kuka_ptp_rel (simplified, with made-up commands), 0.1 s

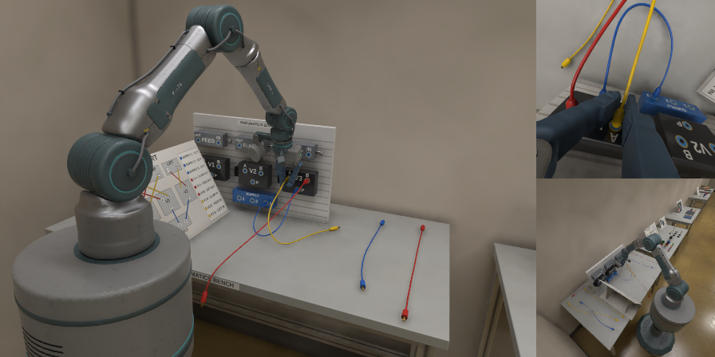R joints 10 42 94 8 30 -20, 678 -97 152, 25 2 -97, -6 100 1, 9. Torso joints 235. Base. Camera -507 -625 593, 85 43 -31, 46 -89 3

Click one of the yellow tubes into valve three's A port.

PTP_REL {A1 -0.14, A2 0.35, A3 -0.66, A4 -0.15, A5 0.31, A6 0.29}
GRIP(0.4)
